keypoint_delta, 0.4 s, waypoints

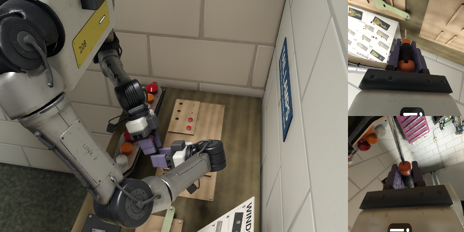R -57 816 653, -91 34 23, -35 -33 -88, 29. L -76 787 672, 35 82 -46, 35 34 87, 31. Camera 1010, -1 70 72, 100 1 0

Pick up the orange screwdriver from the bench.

R500500500505505513495495487 L500500500489490473511510527
